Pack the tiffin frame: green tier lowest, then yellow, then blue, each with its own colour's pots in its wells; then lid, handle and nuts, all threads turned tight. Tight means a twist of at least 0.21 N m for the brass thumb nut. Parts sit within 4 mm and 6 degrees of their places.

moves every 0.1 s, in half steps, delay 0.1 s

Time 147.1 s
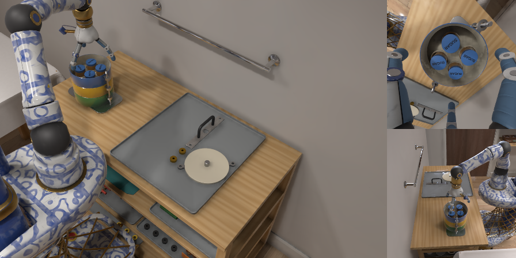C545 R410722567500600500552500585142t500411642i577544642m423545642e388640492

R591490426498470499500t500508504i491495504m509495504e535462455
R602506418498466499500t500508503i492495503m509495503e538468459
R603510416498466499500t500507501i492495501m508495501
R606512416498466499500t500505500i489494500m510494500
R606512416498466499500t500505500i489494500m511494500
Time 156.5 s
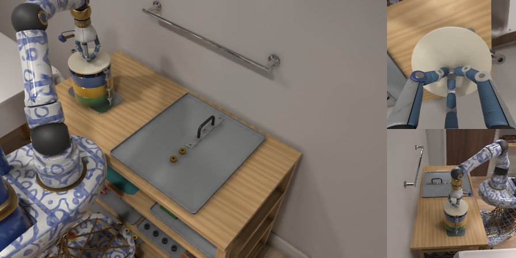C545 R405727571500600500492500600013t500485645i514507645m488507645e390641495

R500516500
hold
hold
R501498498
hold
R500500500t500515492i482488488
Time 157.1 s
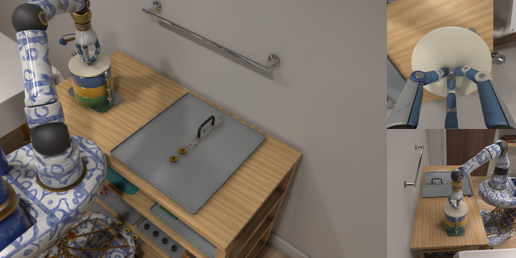C545 R405730571500600500492500600013t500485645i514507645m488507645e390642495

R500506500
R500510500
R500508500
hold
hold
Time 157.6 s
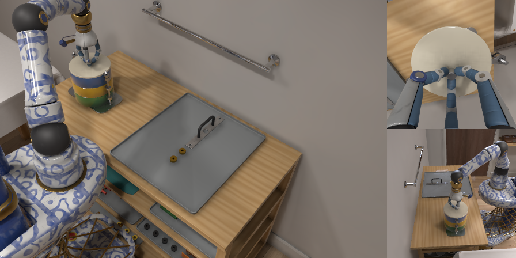C545 R405732571500600500492500600013t500485645i514507645m488507645e390642496

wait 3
R501500498
hold
hold
R500500500
hold
R500502500t500508496i491493494m509494495
Rt500501500i499500500m501500500
Rt500499500i501500500m499500500
Rt500498500i501501500m499501500
Rt500498500i502501500m498501500
Rt500498500i502501500m498501500
Rt500491500i507504500m492505500
Rt500489500
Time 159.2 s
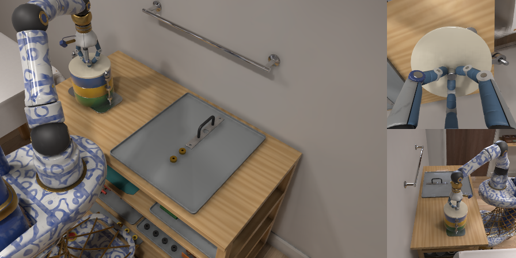C545 R405732571500600500492500600020t500482646i517509646m485508646e390642496

Rt500489501m493504501
Rt500492501i503502501
R500492500
R501476498t500498500i500501500m500501500
R512458495500498500500t500505499i494497498m505497498
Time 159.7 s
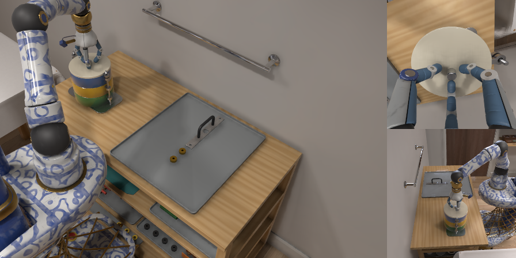C545 R405731571500600500492500600040t500469646i523513647m478513647e390642495

R530446486500494500500t500511497i489494495m511493495e509484482
R559456474500490500500t500503501i501501501m498501501
R588482463500484500500t500501500i500499500m500500501
R610504454500480500500t500497502i507504503m493504503
R618512452498478499500
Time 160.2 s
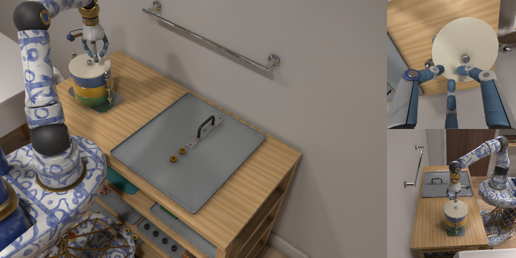C545 R420722565500600500482499598030t500474646i519511645m481511646e398637490

R617514449498478499500
R617514449498478499500
R617514449500478500500e541500499
R619514450501478498500
R619514450499478497500
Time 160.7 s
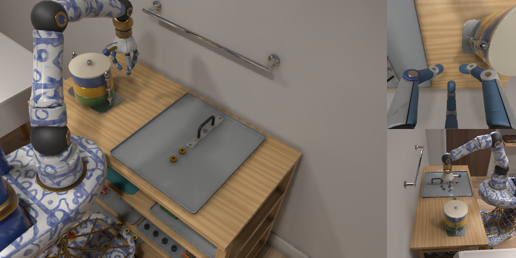C545 R451726552499600500462500593036t500473647i523513647m478513647e410636488

R619514450499478497500
R617514449498478499500
R617514449500478500500
R619514450501480498500
R619514450501480498500e564528507
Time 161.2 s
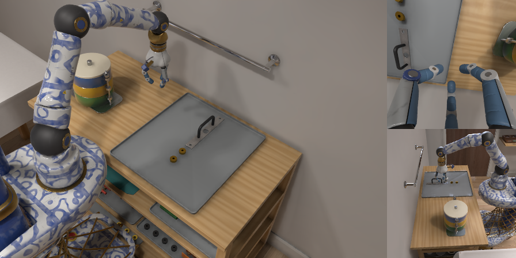C545 R484730539499600500444500583037t500473647i523513647m478513647e427640490

R617514449499478497500e567534506
R617516451499478497500e574540501
R614524452501478498500e578544498
R608538453501478498500
R587562464501482498500
